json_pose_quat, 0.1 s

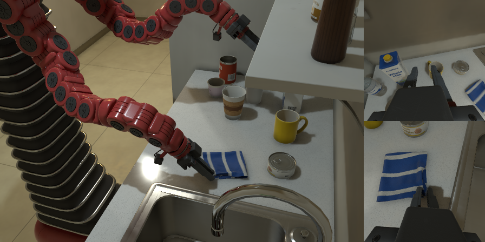R 736 -243 930, 54 25 -80, 25 -96 -13, 12. L 825 97 1199, 80 -10 -59, -13 -99 0, 30. Camera 931 -994 1703, -28 76 -59, 95 32 -4
{"right": {"position": [0.736, -0.243, 0.930], "rotation": [0.101, -0.944, -0.098, -0.298], "gripper": 0.012}, "left": {"position": [0.825, 0.097, 1.199], "rotation": [0.029, 0.889, -0.056, 0.454], "gripper": 0.030}}

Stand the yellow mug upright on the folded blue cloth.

{"right": {"position": [0.736, -0.244, 0.934], "gripper": 0.016}}
